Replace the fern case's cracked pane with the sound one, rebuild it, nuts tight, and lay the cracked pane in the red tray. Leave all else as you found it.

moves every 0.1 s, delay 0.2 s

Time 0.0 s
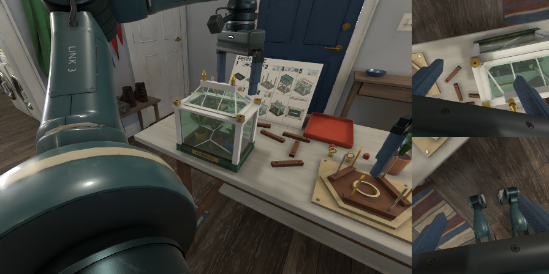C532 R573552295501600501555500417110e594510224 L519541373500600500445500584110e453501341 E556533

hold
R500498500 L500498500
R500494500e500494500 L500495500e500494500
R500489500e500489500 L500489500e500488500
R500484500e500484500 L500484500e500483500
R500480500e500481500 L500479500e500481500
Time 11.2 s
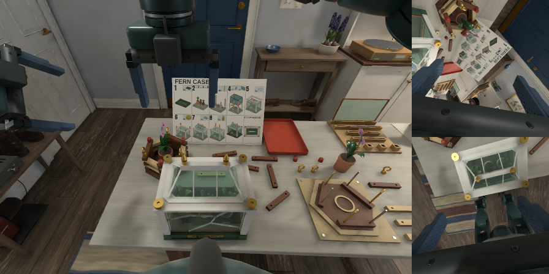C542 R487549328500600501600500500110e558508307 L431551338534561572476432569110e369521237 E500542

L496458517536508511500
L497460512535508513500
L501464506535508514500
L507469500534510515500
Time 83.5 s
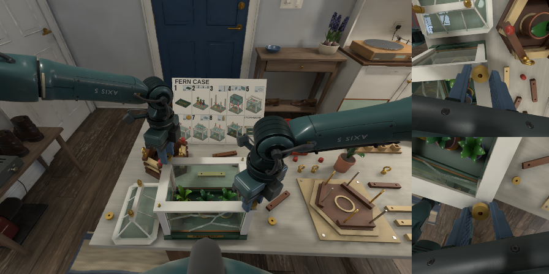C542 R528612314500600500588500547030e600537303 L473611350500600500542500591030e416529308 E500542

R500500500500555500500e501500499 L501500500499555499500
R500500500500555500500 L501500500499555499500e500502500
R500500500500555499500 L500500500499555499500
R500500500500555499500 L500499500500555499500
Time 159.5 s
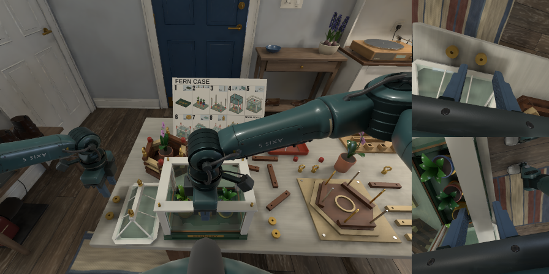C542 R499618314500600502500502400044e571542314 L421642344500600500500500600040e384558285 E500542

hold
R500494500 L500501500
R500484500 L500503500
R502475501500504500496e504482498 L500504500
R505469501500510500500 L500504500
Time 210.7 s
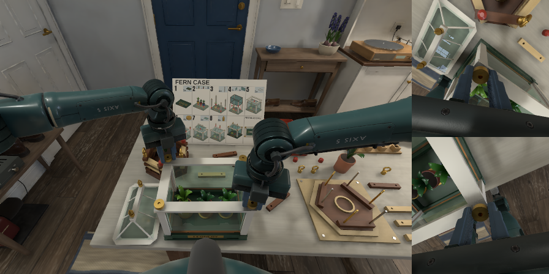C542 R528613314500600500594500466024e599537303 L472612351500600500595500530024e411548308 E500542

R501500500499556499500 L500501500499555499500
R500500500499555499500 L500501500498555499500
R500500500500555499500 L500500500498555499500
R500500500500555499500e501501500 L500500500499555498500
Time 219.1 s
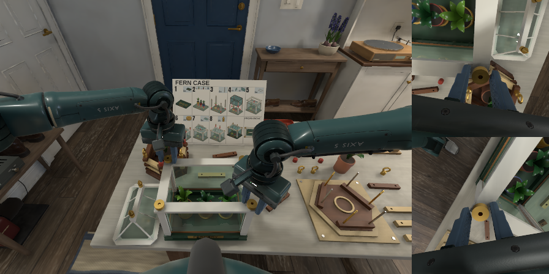C542 R528614314500600500423500564031e600542302 L472613351500600500400500504031e411547308 E500542

R500500500500445500500 L500500500501445501500
R500500500500445501500 L500500500501445501500
R500500500500445501500e499497500 L500500500501445501500
R500500500500445501500 L500500500501445501500
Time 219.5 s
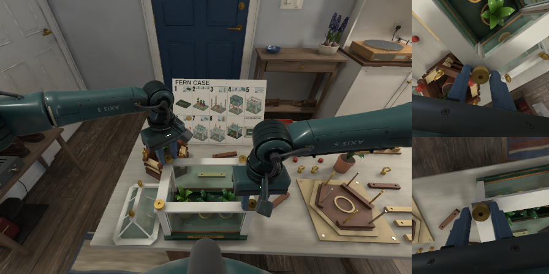C542 R528614314500600500403500476031e600541302 L473613351500600500437500422031e412547308 E500542

R500500500500445501500 L500500500501445501500
R500500500500445500500e498496501 L500500500501445501500
R500500500500445500500 L500500500501445501500
R500499500500445501500 L500500500501445501500e500498500
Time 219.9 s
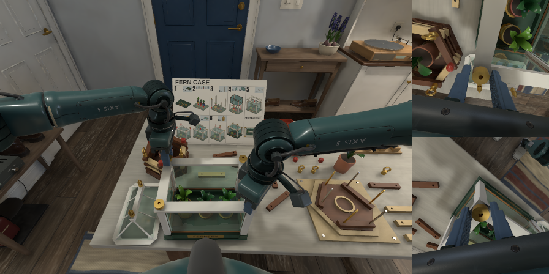C542 R528614314500600500453500412031e600539303 L473613351500600500516500401031e411548308 E500542

R500500500500445501500 L500500500501445501500
R500500500500445501500 L500500500501445501500
R500500500500445500500e498497501 L500501500501445501500
R500500500500445500500 L500500500501445501500
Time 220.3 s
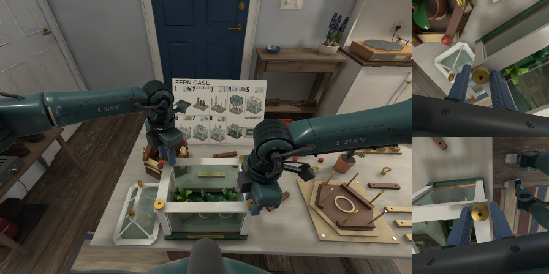C542 R528614314500600500534500406031e600538303 L473613351500600500584500445031e411548308 E500542

R500500500500445501500 L500499500501445501500
R500500500500445501500 L500500500501445502500
R500500500500445500500e498496501 L500500500501445502500
R500500500500445500500 L500500500501445501500
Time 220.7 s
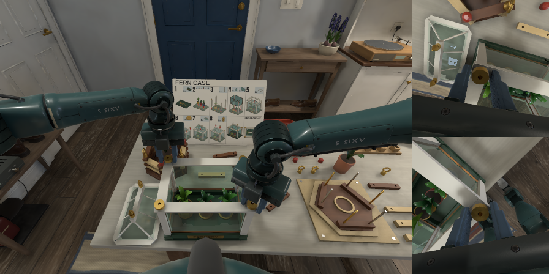C542 R528614314500600500592500462031e600538303 L472613351500600500597500526031e411549307 E500542

R500500500500445500500 L500500500501445501500
R500500500500445501500 L500500500501445501500e500499500
R500500500499453501492 L500500500501453501492
R500500500500492500500 L500500500500492500500
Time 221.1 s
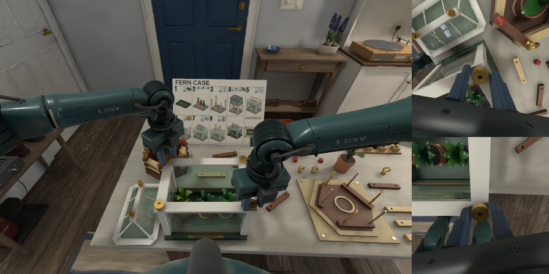C542 R528614314500600500590500543031e599537303 L473613351500600500546500589031e412549307 E500542

R500500500500532499500e500499500 L500501500499533499500
R500500500500551499492 L500500500499551499492e501498501
R500500500500555499500 L500500500499555499500
R500500500500555499492 L500500500499556499492
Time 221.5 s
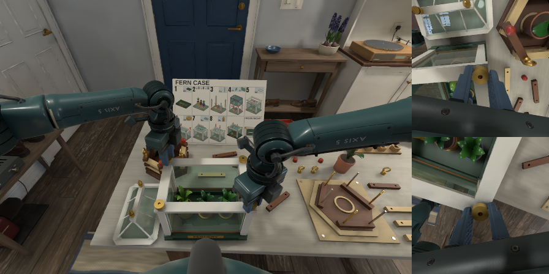C542 R528614314500600500588500547024e599536303 L473613351500600500542500591025e411549308 E500542

R500500500500555499500 L500500500499555499500
R501500500500555499500e500500500 L500500500499555499500
R501500500500556499500 L500500500499555499500
R501500500500556499500 L500500500499555499500
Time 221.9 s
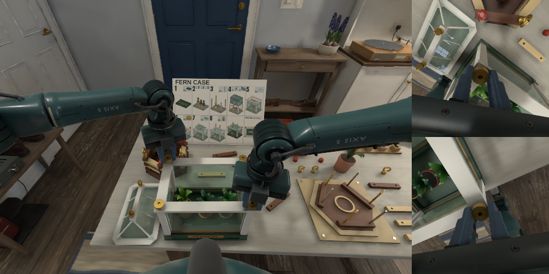C542 R528613314500600500590500457024e600537303 L472613351500600500598500520024e411548308 E500542

R501500500500555499500e500502500 L500500500499555499500
R501500500499555499500 L500500500499555498500
R501500500499555499500 L500500500498555498500
R501500500500555499500e500500500 L500500500498555499500e502497501
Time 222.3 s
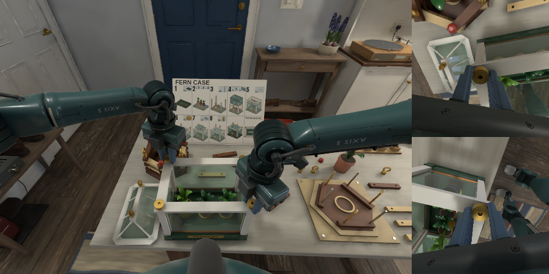C542 R528613314499600500528501404024e600538302 L473613351500600501581501441024e411548307 E500542

R501500500500555499500 L500500500499555499500
R501500500500555499500 L500500500499555499500
R501500500500555499500e500501500 L500500500498555499500
R501500499500555499500 L500500500498555499500
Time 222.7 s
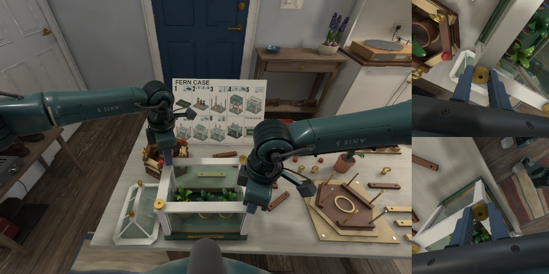C542 R528614314500600500448500415024e600540302 L473613351500600501510501401024e411547307 E500542

R501500499500555499500 L500500500498555499500
R501500499499555499500 L500500500498555499500
R500500499499555499500e498502501 L500500500498555499500
R500500499499555499500 L500500500499555499500
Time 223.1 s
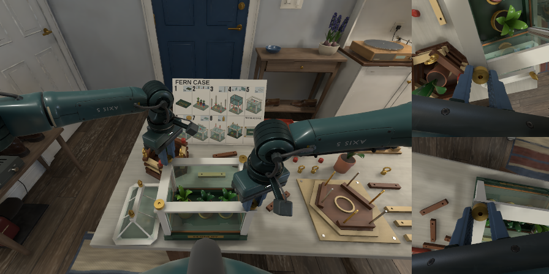C542 R528614314499600501404500471024e601540302 L473613351500600501441501419024e411547307 E500542

R500500499500555499500 L500500500499555499500
R500500499500555499500e498500501 L500500500499555499500
R500500499499555499500 L500500500499555499500
R500500500499555499500 L500500500499555499500
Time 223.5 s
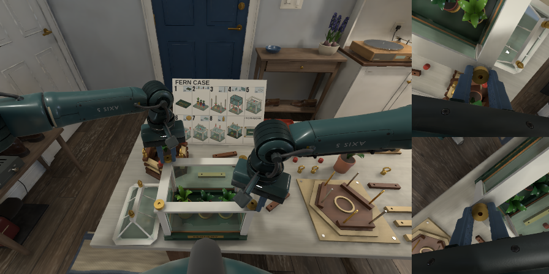C542 R528614314499600501414499551024e601542302 L472613351500600500401500489024e411548307 E500542

R500500500499551499500 L500500500499551499500
R500500500499532499500 L500500500500532499500
R500500500500512500500 L500500500500512499500
hold
